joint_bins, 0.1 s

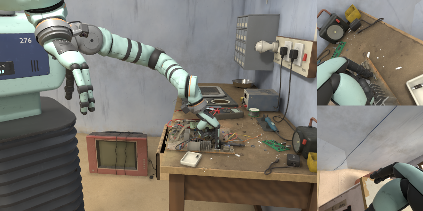R joints 122 36 -93 101 -129 87 -111, 505 32 287, 0 0 -100, 100 0 0, 81, tips 13 -10 103, 18 89 104, 3 90 105. L joints 5 74 -12 106 66 -83 98, 415 496 35, -11 -12 -99, -69 -71 16, 6, tips 18 -37 67, 18 -78 107, 5 -34 54. Torso joints 225. Camera 972 -134 422, -76 58 -30, 61 79 -1

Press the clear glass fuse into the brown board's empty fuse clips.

128 128 128 128 128 128 128 255 128 128 128 128 128 128 128 128 128 128 128 128 128 128 128 128 20 128 128 128 128 128 128 128 128 128 128
